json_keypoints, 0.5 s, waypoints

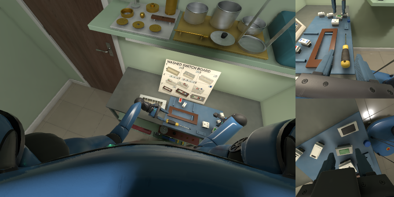R 295 -504 912, 0 0 -100, -82 57 0, 52. L 374 -124 947, -27 -85 -45, -92 37 -15, 52. Base. Camera 95 2 1752, 47 1 -88, 2 -100 0
{"right": {"points": [296.0, -504.3, 1032.2, 325.1, -524.8, 912.1, 265.8, -483.9, 912.3]}, "left": {"points": [406.0, -21.9, 1001.0, 340.8, -110.7, 941.3, 407.0, -137.4, 952.3]}, "base": [0.0, 0.0, 0.000]}

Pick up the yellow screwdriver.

{"right": {"points": [296.2, -504.4, 1032.3, 325.3, -525.1, 912.3, 266.0, -484.1, 912.4]}, "left": {"points": [396.3, -29.1, 960.7, 329.3, -123.8, 913.2, 398.3, -145.3, 913.6]}, "base": [0.1, 0.1, 0.000]}
